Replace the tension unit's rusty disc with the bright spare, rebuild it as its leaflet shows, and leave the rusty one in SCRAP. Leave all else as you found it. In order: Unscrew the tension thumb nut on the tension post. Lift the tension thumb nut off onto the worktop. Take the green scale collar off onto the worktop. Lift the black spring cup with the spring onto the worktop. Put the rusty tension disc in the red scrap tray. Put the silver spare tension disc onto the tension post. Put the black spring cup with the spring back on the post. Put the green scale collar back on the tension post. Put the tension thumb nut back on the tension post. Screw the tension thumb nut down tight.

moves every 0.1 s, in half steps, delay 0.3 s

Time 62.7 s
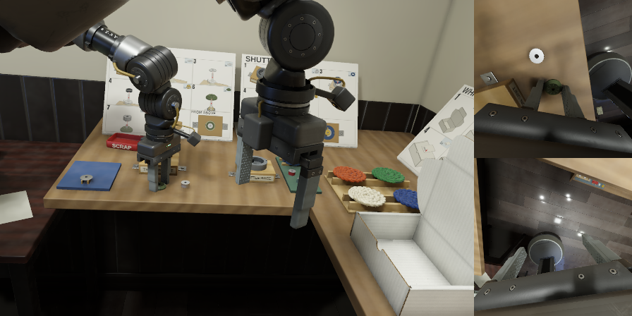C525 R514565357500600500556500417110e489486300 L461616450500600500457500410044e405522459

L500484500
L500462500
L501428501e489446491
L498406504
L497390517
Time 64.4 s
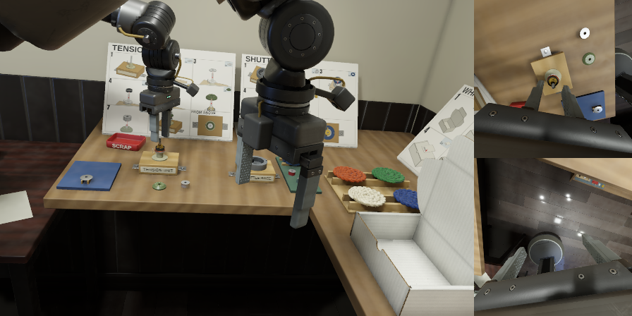C525 R514565357500600500556500417110e489485300 L456595476500600499457500410036e397510461

L500506500
hold
L500500500500500500482
hold
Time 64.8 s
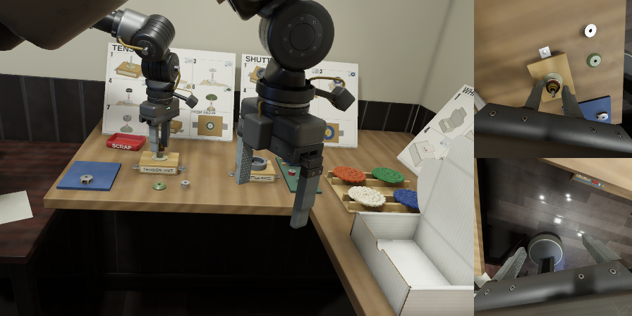C525 R514565357500600500556500417110e489485300 L456602476500600500457500410036e397514462

hold
hold
hold
hold
L500498500500500500493
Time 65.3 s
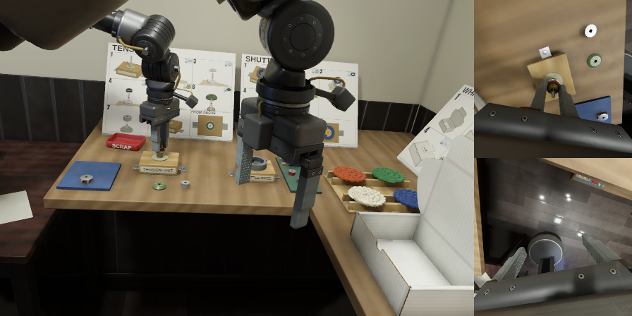C525 R514565357500600500556500417110e489485300 L456602476500600500457500410023e397514462

L500498500500500500504
hold
L499500499
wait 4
L500484500
L500466500
L500450500
L500446497
L499446493
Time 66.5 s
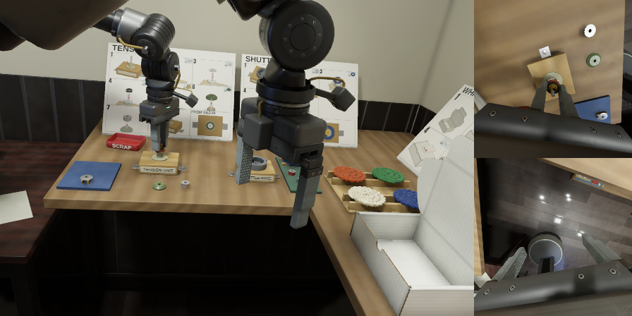C525 R514565357500600500556500417110e489485300 L456600476500600500457500410023e397514462

L495450483
L483466456
L471486426e466474510
L463504403e464482515
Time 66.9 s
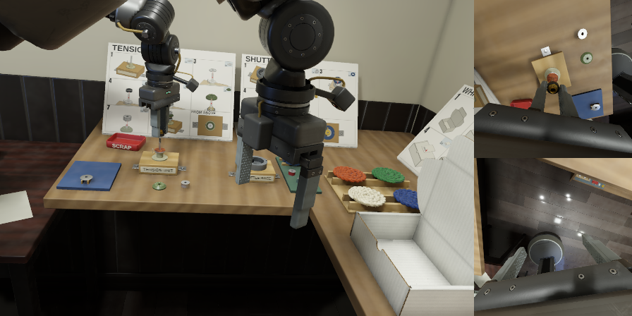C525 R514565357500600500556500417110e489485300 L456590475500600500457500410023e396508461

L459518393
L464546404
L471578423
L481604454
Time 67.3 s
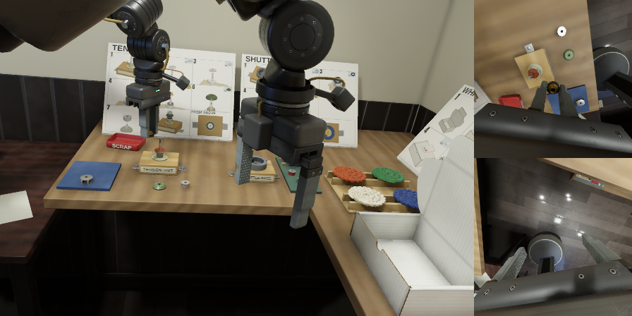C525 R514565357500600500556500417110e489486300 L451588461500600501457501410023e391503462

L492608477
L497590494e521554508
L500566497e513536505
L499542499
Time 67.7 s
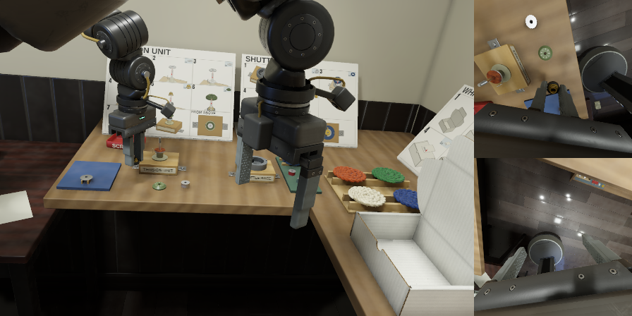C525 R514565357500600500556500417110e489486300 L446603448500600500457500410023e390510465

L499528499500500500513
hold
hold
L500500500
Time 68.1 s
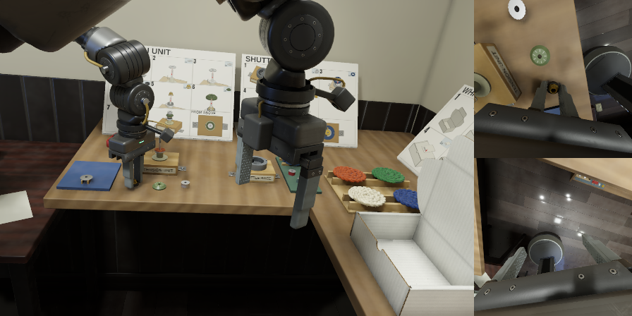C525 R514565357500600500556500417110e489486300 L446615448500600500457500410023e393518467

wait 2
L500482500
L500462500
L501430501
L500410503
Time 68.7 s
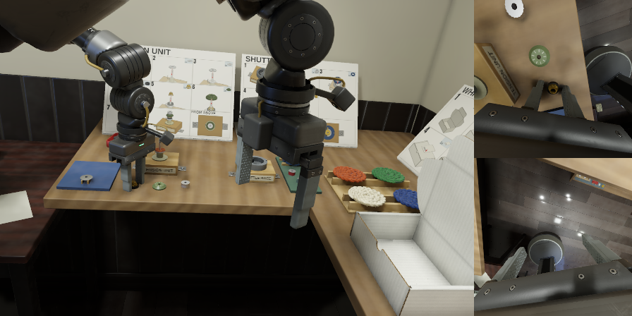C525 R514565357500600500556500417110e489486300 L446616448500600500457500410036e394520467

L507394516
L512396533e485436481
L522416561e492448480
L530444584
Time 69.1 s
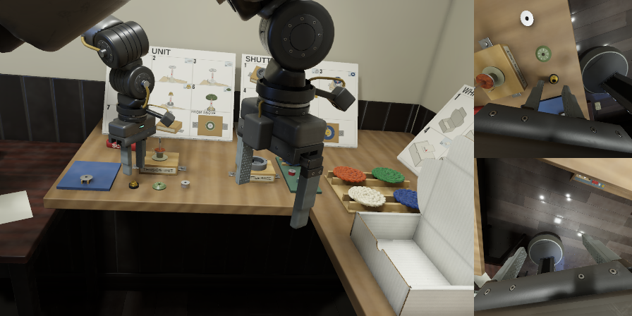C525 R514565357500600500556500417110e489486300 L446603448500600500457500410036e391513466

L538470601
L538488604
L532514586
L522532561
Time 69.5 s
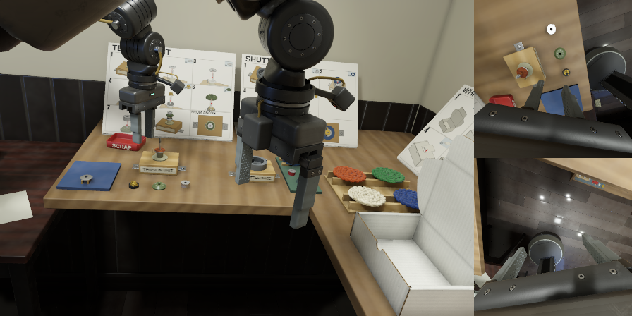C525 R514565357500600500556500417110e489486300 L450588460500600499457499410036e390503463

L512552530
L505562511
L501560501
L500548500501500499500
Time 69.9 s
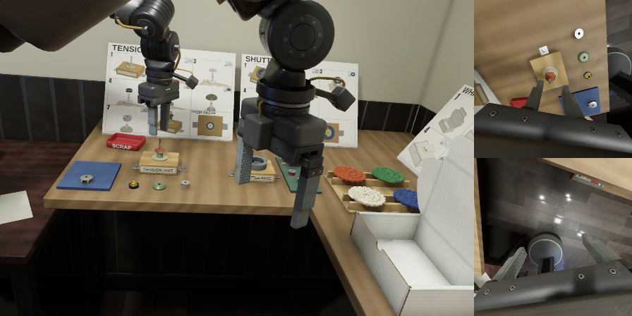C525 R514565357500600500556500417110e489486300 L455590474500600499457499410036e396507460

L500532500
L499520499
L499510499
hold
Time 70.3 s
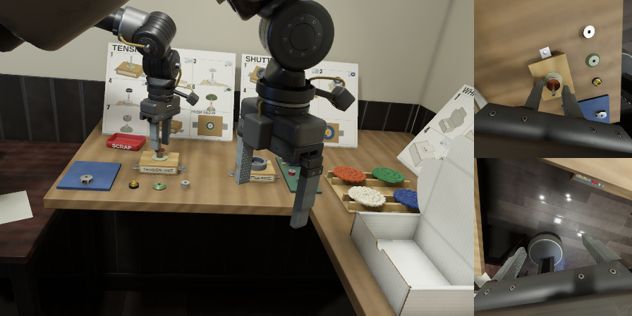C525 R514565357500600500556500417110e489486300 L456601476500600500457500410036e398514462

hold
hold
L500498500
L500498500500500500483
hold
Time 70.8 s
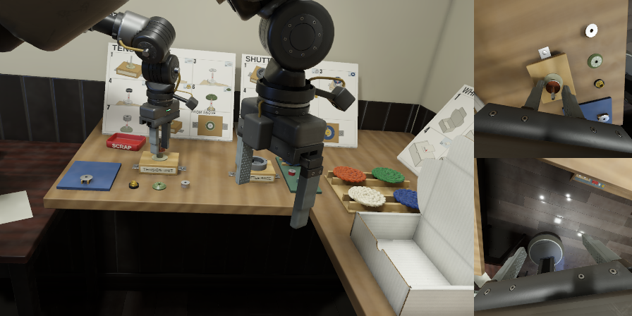C525 R514565357500600500556500417110e489486300 L456603476500600500457500410036e398516463

hold
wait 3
L500492500500500500490
L500484500
L500472500
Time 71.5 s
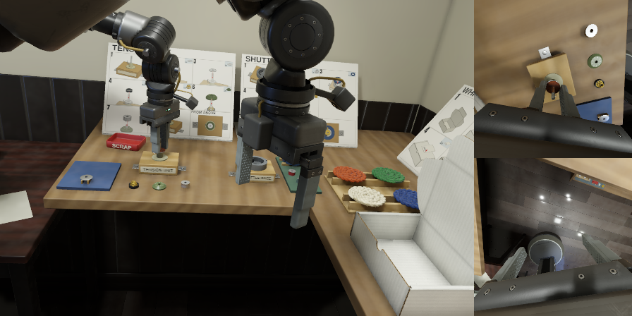C525 R514565357500600500556500417110e489486300 L456603476500600500457500410027e398516463

L499464499
L499456499e497468489
L499454499
L500456500
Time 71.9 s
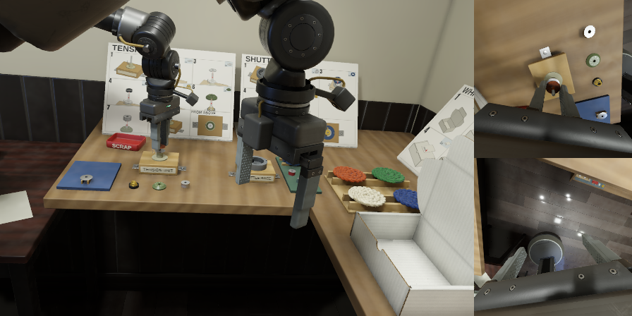C525 R514565357500600500556500417110e489486300 L456600476500600500457500410026e397514462

L500464500
L500476500
hold
hold
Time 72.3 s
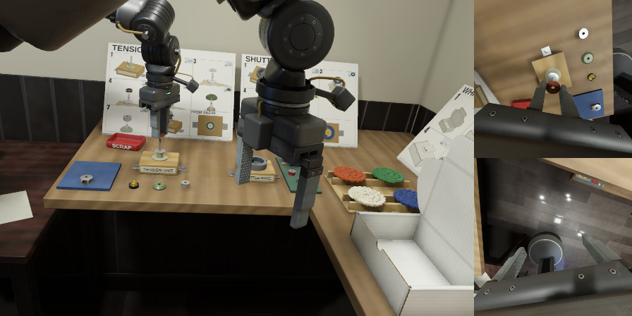C525 R514565357500600500556500417110e489486300 L456592476500600500457500410026e397509460

hold
L497492503500506500500
L491486508500514500500
L478486523500522500500
L464492537500530500500
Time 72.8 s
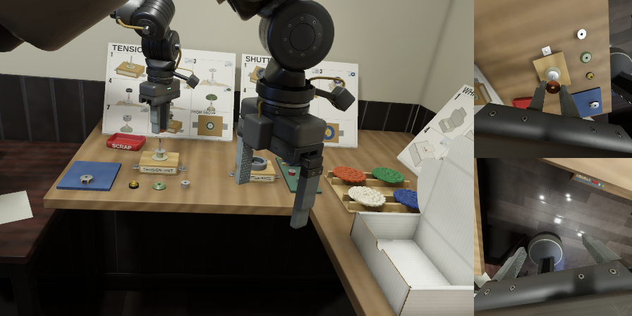C525 R514565357500600500556500417110e489486300 L456589476500600500457500410026e397507460

L451498550500536500500
L445500555500538500500
L445500555500540500500
L445500555500540500500
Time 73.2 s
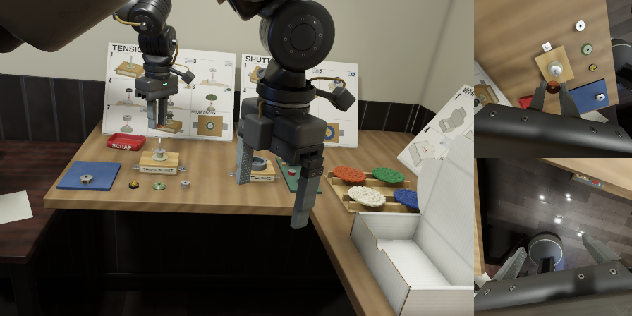C525 R514565357500600500556500417110e489486300 L453587479500600500446500416026e394505461

L443502554501540501500
L446504554501538501500e463510524
L451510550500538500500e462518527
L453516547500538500500e465518525
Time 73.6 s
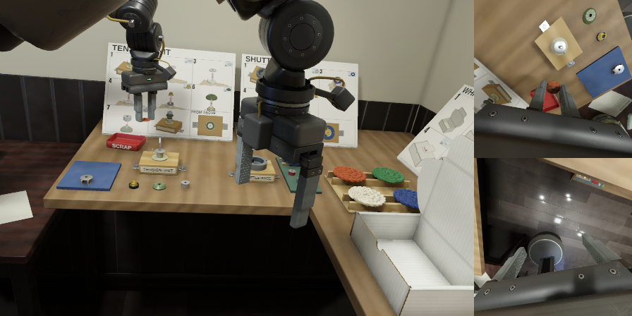C525 R514565357500600500556500417110e489486300 L442587490500600500426500433026e385504466

L459520541500540500500e473516520
L464528537501536501500e477524519
L467550532500524500500e477544528
L468572530e478556529
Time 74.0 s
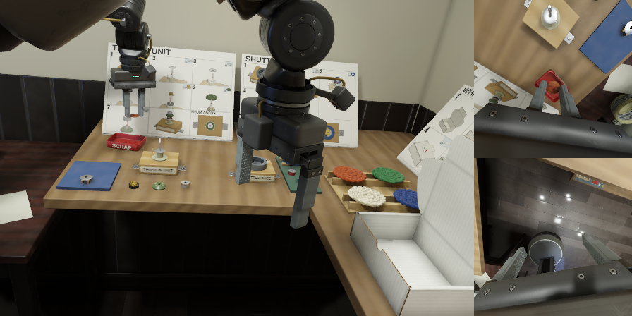C525 R514565357500600500556500417110e489485300 L432589500500600500411500454026e378506470

L478572523500502500500e484552524
L490554512
L499526501
hold
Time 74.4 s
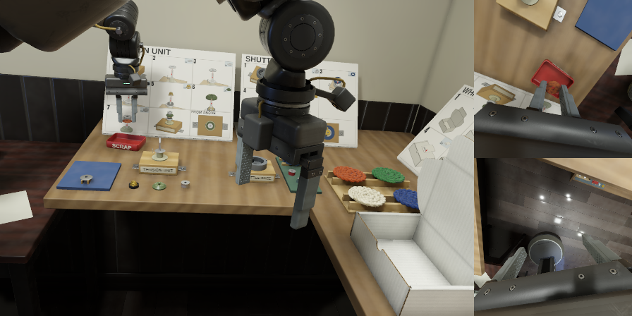C525 R514565357500600500556500417110e489486300 L426598506500600500405500470026e374513475

hold
hold
hold
hold
